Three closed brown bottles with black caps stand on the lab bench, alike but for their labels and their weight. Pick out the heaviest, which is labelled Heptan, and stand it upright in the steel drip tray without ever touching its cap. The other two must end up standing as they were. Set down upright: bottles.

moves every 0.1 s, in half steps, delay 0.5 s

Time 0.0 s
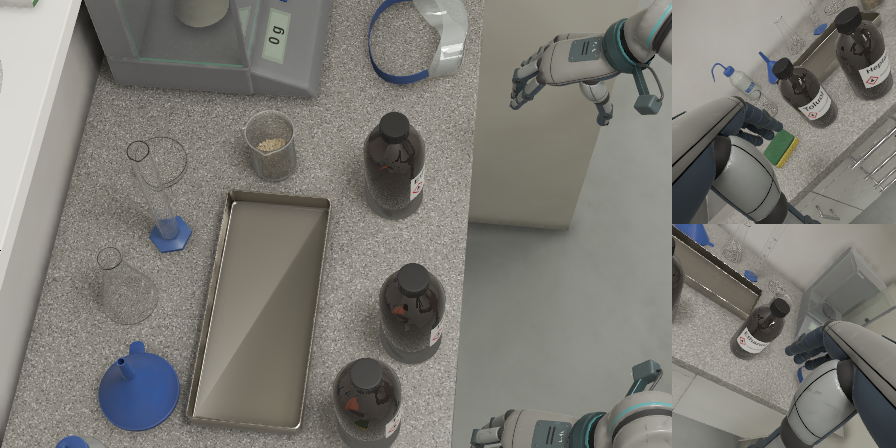C563 R559812447501600500404500529093t515490622i521603619m504605623r487605619l472601598e661798457 L538822337500600499596500471093t515510622i521397619m504395623r487394619l472398598e574822257

hold
Rt500498500i500502499
Rt500491498i500510495m500506497r500503499
Rt498482493i500519489m500515491r500506497l499506496
Rt500478488i500523483m500522485r500519488l499511492
Rt501482486i500516486m500522483r500522483l498517485
Rt499489489i500510489m500513488r500521483l498516484
Rt501495494r500508492
Rt500498497m500502498r500504495
Rm500501499l499503495
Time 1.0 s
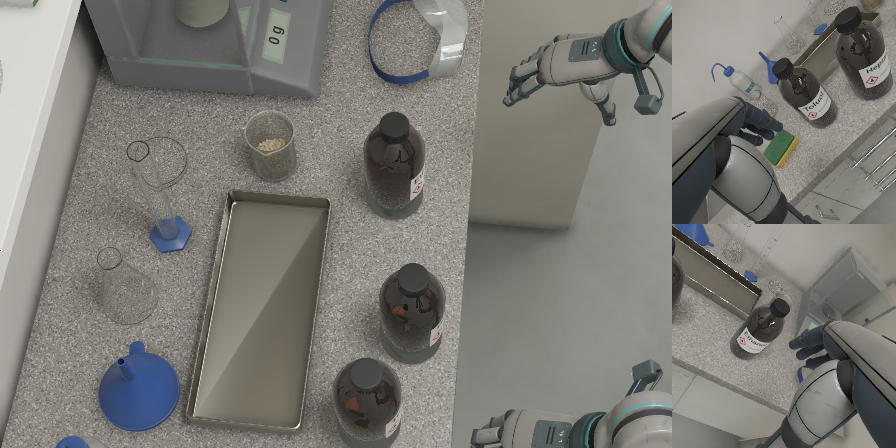C563 R559812447500600500404500529093t514478619i521617613m504614618r487609618l471604597e661798457 L538822337500600499596500471093t515510622i521397619m504395623r487394619l472398598e574822257

R500506491498500505500
R499518478493502514500
R497532464487504526500
R493542451480506533500
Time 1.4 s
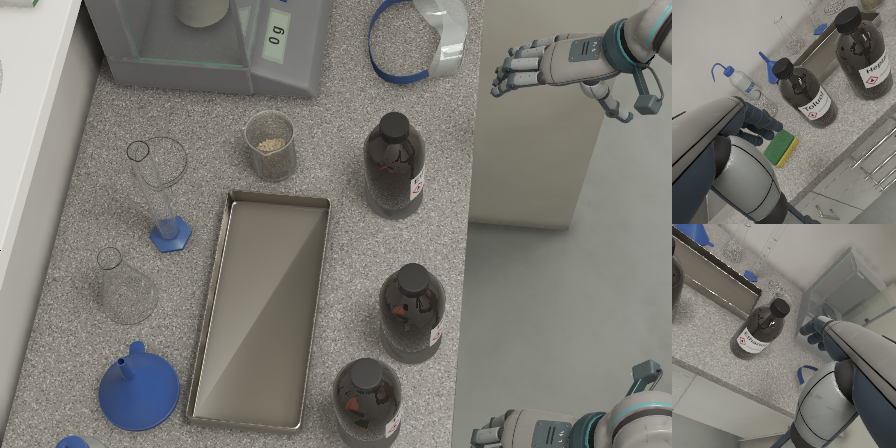C563 R559812447500600500404500529093t515464606i521630599m504631603r487631601l469622580e661798457 L538822337500600499596500471093t515510622i521397619m504395623r487394619l472398598e574822257

R483552439471510537500
R469560433463514539500e520538524
R455562435455514536500e501532522
R444562440449514532500e483522516
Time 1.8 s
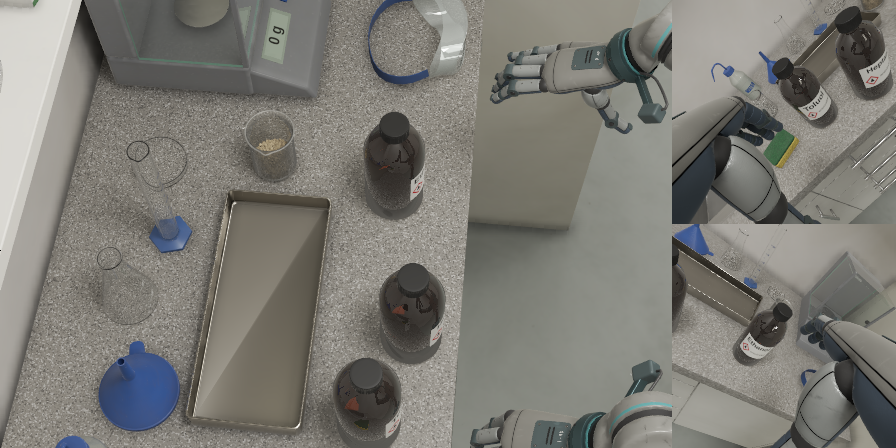C563 R558815443493600497405494530093t515463605i521631599m504632603r487632599l468624576e664799458 L538822336500600499596500471093t515510622i521397619m504395623r487394619l472398598e574822257

R437558450444512528500e467516511
R431556455440508523500e452520511
R425552462438504519500e438532513
R421550468440502519500e427552518
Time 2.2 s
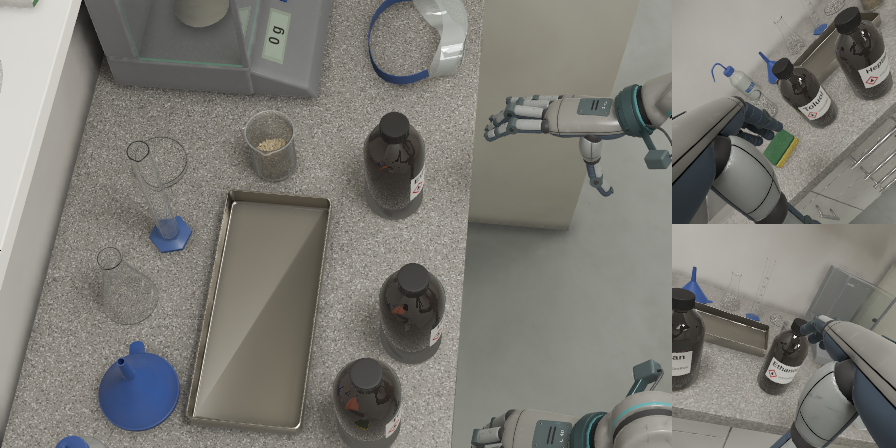C563 R553826429465591476412477542093t515463605i521631599m504632603r487632599l468624576e670807464 L539822336500600499596500471093t515510622i521397619m504395623r487394619l472398598e574822257

R427544474444500517500
R437534483453498513500
R451526489463496510500
R464518494473498508500e465574510
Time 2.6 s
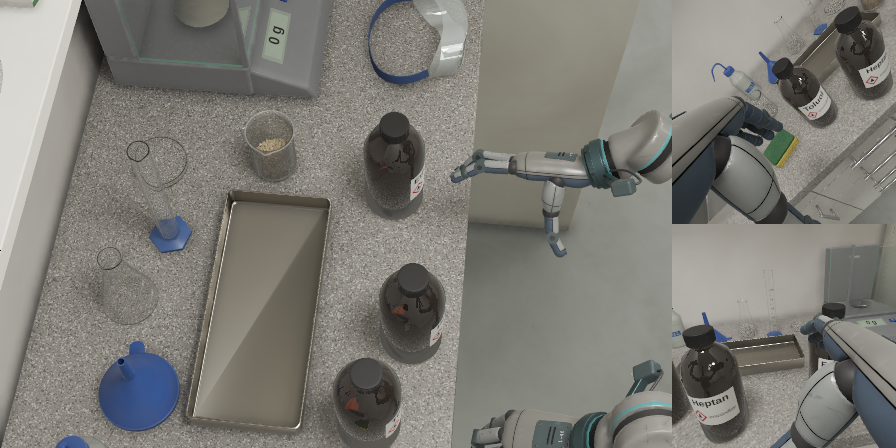C563 R538838417447566446420482557093t515463605i521631599m504632603r487632599l468624576e664811466 L539822336500600499596500471093t515510622i521397619m504395623r487394619l472398598e574822257

R478510499485500505500e478554506
hold
R498500501
hold
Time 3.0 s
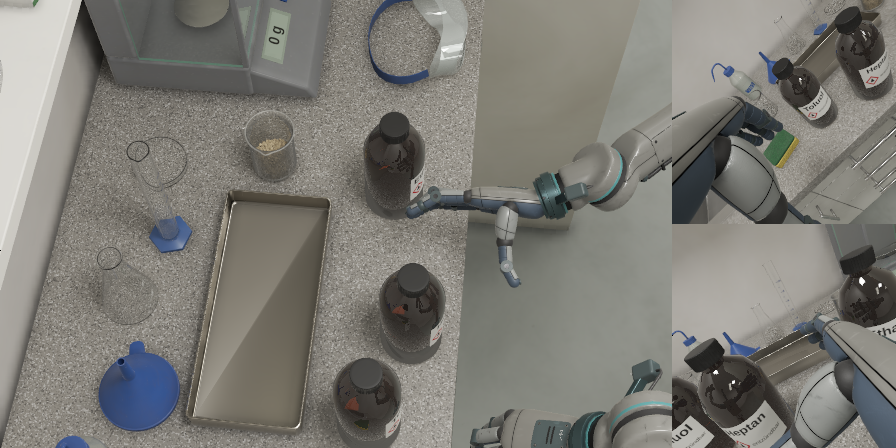C563 R524845410443535426420497560093t515463605i521631599m504632603r487632599l468624576e649824470 L538822337500600499596500471093t515510622i521397619m504395623r487394619l472398598e574822257

Rt500501500i500498501m500499501r500499502l500499502
R493506494t500509507i500487511m500488511r500488511l503491512
R485514482t500511510e476528496
R477522469t500512509i500489510m500487510r500488510l503490511e464548492
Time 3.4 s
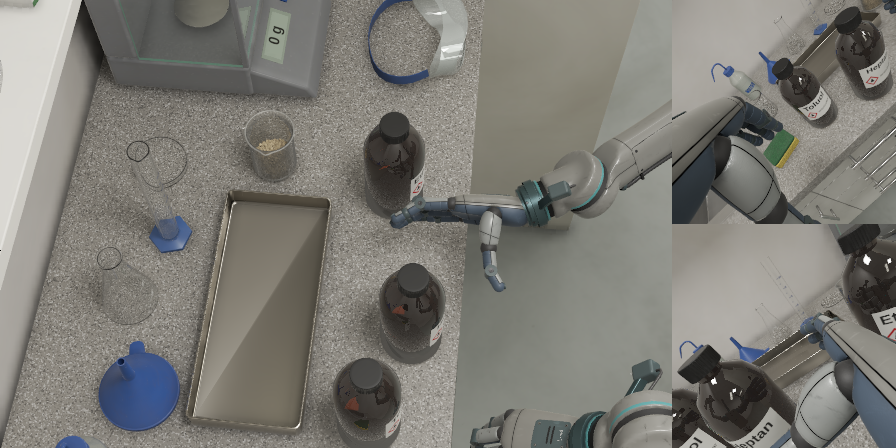C563 R520847409443526422419500559093t515463605i521631599m504632603r487632599l468624576e644834471 L538822337500600499596500471093t515510622i521397619m504395623r487394619l472398598e574822257

R467528456t500510506i500488509m500487509r500488509l501489510e452560487
R466524454t500511505i500494504m500494504r500492506l501495504e450554481
R471518461t500509504i500493504m500495503r500494504l500495504e460540481
R477512469t500505504m500499500r500497502l500498502
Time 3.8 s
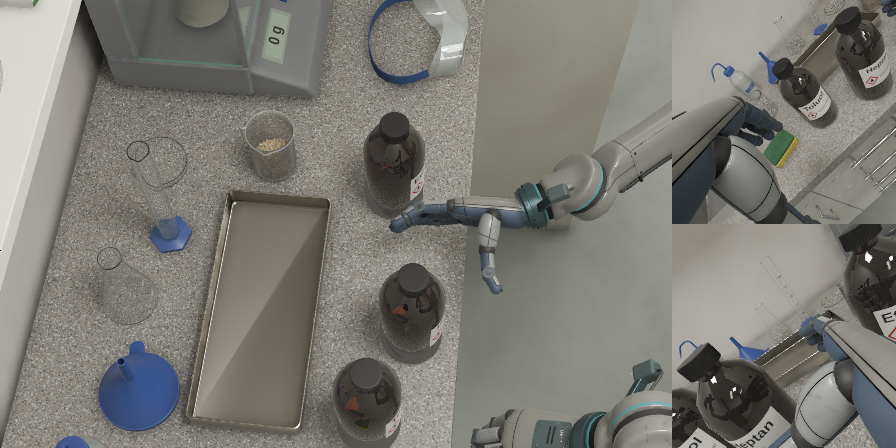C563 R519848408443526422420500559093t515467608i521624605m504627608r487627605l469620583e644835471 L539822337500600499596500471093t515510622i521397619m504395623r487394619l472398598e574822257

R484504479t500504502i500492503m500496501r500498501
R492502488t500493497i500499501m500497502
R498500495t500497497m500498502
Rt500502499i500502499m500501499
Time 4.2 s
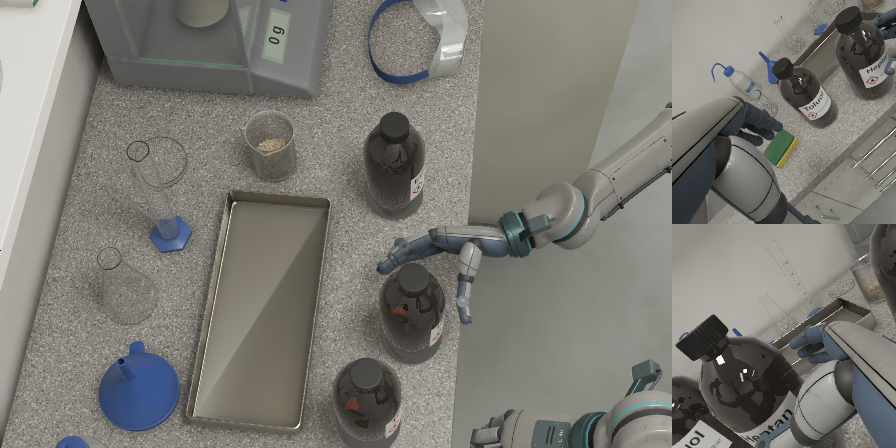C563 R513853399443526422419500559093t515480617i521612614m504614618r487613615l472609593e634845468 L538823337500600499596500471093t515510622i521397619m504395623r487394619l472398598e574822257

Rt500516504i500494502m500498500
Rt500503501i500499500m500501500r500499501l500499501
Rt500505501i500497501m500497501r500494503l500494504
Rt500504501i500494503m500491503r500488503l501487507
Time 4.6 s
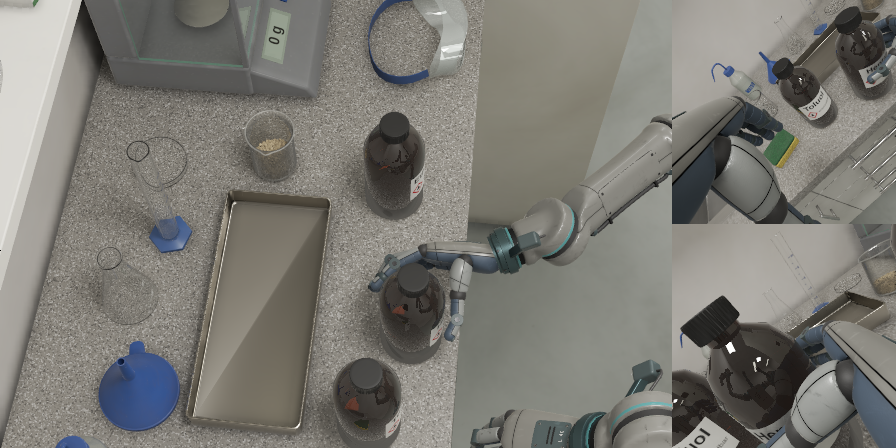C563 R510854395443526422420500559093t515482619i521607617m504610619r488611617l471607595e629849465 L538822336500600499596500471093t515510622i521397619m504395623r487394619l472398598e574822257

Rt500507502m500489504r500486502
Rt500506501i500493503r500487500
Rt500504500i500494502m500490501r500489500l500499501
Rt500503500i500504499m500488500r500490500
